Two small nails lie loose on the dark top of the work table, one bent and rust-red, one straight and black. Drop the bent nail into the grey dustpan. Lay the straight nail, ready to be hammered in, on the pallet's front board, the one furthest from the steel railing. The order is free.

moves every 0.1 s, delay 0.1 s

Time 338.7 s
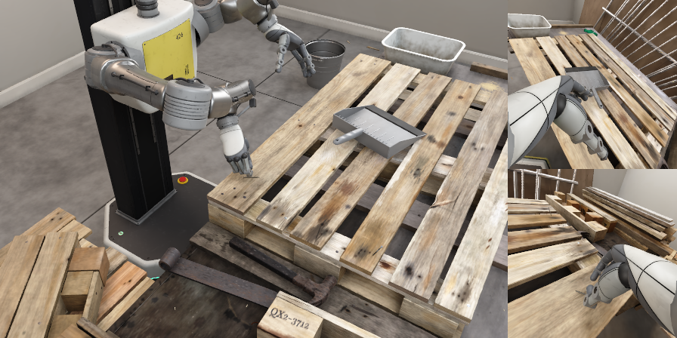C540 R496729527535594500500500400007t517534622i518567623m507547577r489545567e458643484 L531674578515565426419465453104t509510633i525388635m507387635r489387631e550635669

R492482453500505500500m500500502r500499504
R491493447500506500500i500501500m500500502
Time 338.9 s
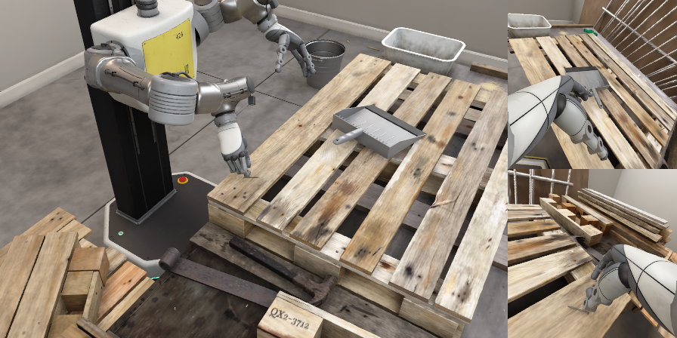C540 R495725518535594499496500400010t517532622i518569623m507547579r489544570e449638478 L531674578515565426419465453104t509510633i525388635m507387635r489387631e550635669

R491500446500506499500
R491503446500506499500
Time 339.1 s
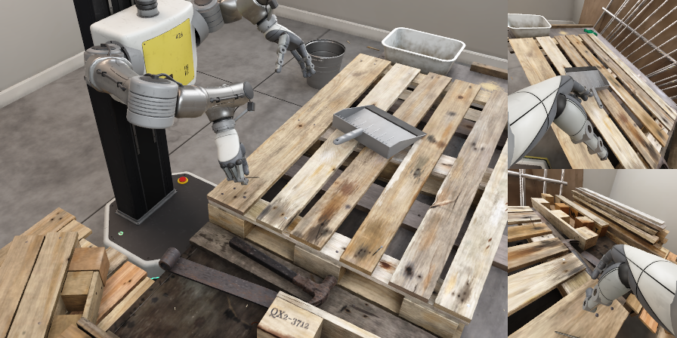C540 R493725507535594497492500400011t517532622i518569623m507547579r489544571e439637472 L531674578515565426419466453104t509510633i525388635m507387635r489387631e550635669

R492502446499506499500
R492502446499506499500
